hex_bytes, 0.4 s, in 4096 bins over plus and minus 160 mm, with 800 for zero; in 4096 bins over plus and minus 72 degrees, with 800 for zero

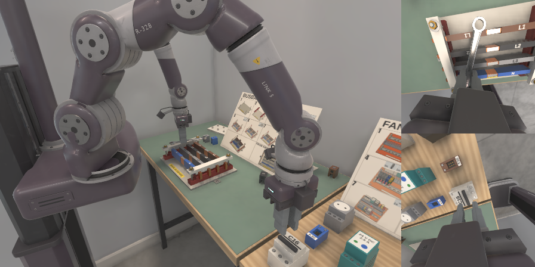R 166 374 363, 0 100 1, -93 1 -36, 21. L -102 394 901, 1 100 -1, 23 -1 -97, 13. Base. Camera 1361, -2 38 92, 100 6 0

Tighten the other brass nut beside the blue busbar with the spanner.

7FB8007FE800800800C737965DA8B88017F8728FFF800800800
